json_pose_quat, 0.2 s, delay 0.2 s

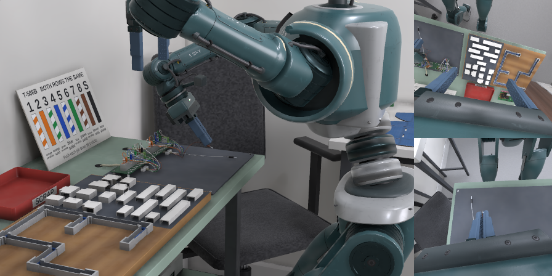R 363 -139 861, -58 -10 -81, -19 98 1, 4. L 354 200 1126, 0 0 -100, 0 100 0, 110. Base. Camera -212 1418 1376, 33 -90 -29, -94 -35 1
{"right": {"position": [0.363, -0.139, 0.861], "rotation": [0.307, 0.094, -0.947, 0.023], "gripper": 0.004}, "left": {"position": [0.354, 0.200, 1.126], "rotation": [0.000, 0.001, -1.000, 0.000], "gripper": 0.110}, "base": [0.000, 0.000, 0.000]}

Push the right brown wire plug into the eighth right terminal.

{"right": {"position": [0.389, -0.161, 0.875], "rotation": [0.181, 0.160, -0.970, 0.022], "gripper": 0.000}}
